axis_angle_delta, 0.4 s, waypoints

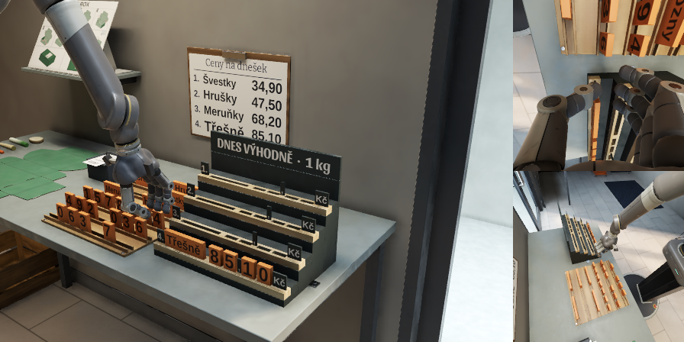R 513 -175 969, 21 2 -98, 95 24 20, 19, tips 0 -7 173, 30 39 178, 0 36 178, -30 37 178. Camera -56 -1275 1517, 61 71 -34, 76 -65 0

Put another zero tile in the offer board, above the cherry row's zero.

position: -2.9 15.8 -1.0; rotation: -0.22 0.97 -0.04 1.5; gripper: 2.0; thumb: 0.0 0.1 -0.1; index: 0.0 0.0 0.1; middle: 0.0 0.0 0.0; ring: 0.0 0.0 0.0
